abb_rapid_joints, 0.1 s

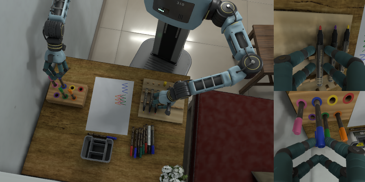R joints 108 58 -105 80 95 -55 -79, 656 -335 191, 57 16 -80, -21 98 5, 10, tips 18 -12 129, 19 14 130, -19 4 127, -19 -5 127. L joints 86 49 -99 100 -85 59 -25, 506 128 34, 11 -36 -93, 27 -89 38, 15, tips 19 16 131, 19 -15 130, -19 -15 131, -19 15 131. Torso joints 576. Base. Camera 957 171 1235, -36 -13 -93, -44 90 4
T_ROB_R: MoveAbsJ [107.7,57.9,-105.3,80.2,95.0,-54.8,-78.8], vmax, fine, tool0;
T_ROB_R: g_MoveTo 9.8;
T_ROB_R: Set_thumb [17.7,-11.5,128.7];
T_ROB_R: Set_index [18.6,14.5,130.1];
T_ROB_R: Set_middle [-18.6,3.5,126.8];
T_ROB_R: Set_ring [-18.6,-5.1,127.2];
T_ROB_L: MoveAbsJ [86.5,48.9,-98.5,99.8,-85.0,58.9,-24.8], vmax, fine, tool0;
T_ROB_L: g_MoveTo 15.1;
T_ROB_L: Set_thumb [18.7,16.2,131.2];
T_ROB_L: Set_index [18.6,-15.1,130.4];
T_ROB_L: Set_middle [-18.6,-15.0,130.6];
T_ROB_L: Set_ring [-18.6,15.2,130.7];
Set_torso [575.5];
Set_base [0.0,0.0,0.0];

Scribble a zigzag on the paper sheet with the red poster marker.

T_ROB_R: MoveAbsJ [107.7,57.9,-105.3,80.2,95.1,-54.8,-78.8], vmax, fine, tool0;
T_ROB_R: g_MoveTo 0.2;
T_ROB_R: Set_thumb [18.2,25.0,100.0];
T_ROB_R: Set_index [18.6,-36.0,76.9];
T_ROB_R: Set_middle [-18.6,-36.7,81.3];
T_ROB_R: Set_ring [-18.6,35.8,81.7];
T_ROB_L: MoveAbsJ [86.0,48.7,-98.7,99.7,-85.5,58.3,-24.7], vmax, fine, tool0;
T_ROB_L: g_MoveTo 16.3;
T_ROB_L: Set_thumb [18.7,16.7,131.1];
T_ROB_L: Set_index [18.6,-16.4,130.5];
T_ROB_L: Set_middle [-18.6,-15.9,130.7];
T_ROB_L: Set_ring [-18.6,16.9,131.2];
